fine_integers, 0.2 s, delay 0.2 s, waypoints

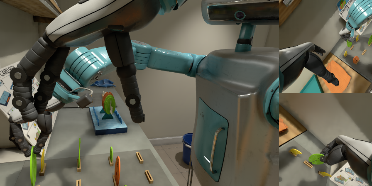R 613 126 145, 6 1 -100, 96 27 6, 0, tips 15 36 124, 24 51 126, 7 52 125. L 450 288 317, 0 0 -100, -100 0 0, 96, tips 15 12 123, 21 -106 124, 4 -106 125. Base. Camera 404 482 399, -6 -96 -28, -99 4 9
61294,12625,14520,18765,24723,728,0,1509,3637,12429,2365,5053,12553,692,5154,12531,45014,28839,31734,22228,-22168,28,9600,1514,1199,12309,2121,-10566,12424,407,-10619,12530,0,0,0

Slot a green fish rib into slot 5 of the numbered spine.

61278,12271,15218,18781,24725,705,0,1529,4122,12352,2324,4845,12519,670,4987,12453,45029,28855,31717,22234,-22209,-7,9600,1511,1197,12310,2122,-10565,12424,407,-10619,12530,-40,-47,3
